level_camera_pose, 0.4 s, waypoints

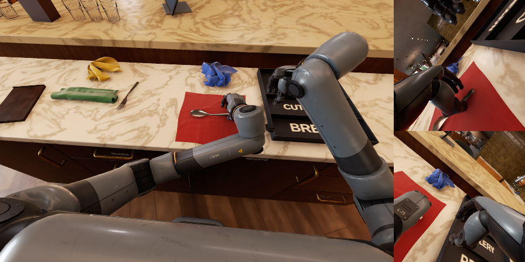R 259 368 393, 0 100 -1, 8 1 100, 41, tips 17 18 124, 26 75 124, 6 75 124, -15 75 121. L 134 486 424, -19 93 33, -11 31 -94, 29, tips 17 -24 123, 26 -70 125, 6 -70 125, -15 -70 121. Base. Head 5 56. Camera 510, 0 83 56, 100 0 0
R565592348500600499508501600041t500500500i500500500m500500500r500500500 L534621356481593533489531406029t500500500i500500500m500500500r500500500 B500500500 E500500

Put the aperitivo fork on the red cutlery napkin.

R565592348500600499508501600040 L534617355481592534489532406030m500501499 B499500500
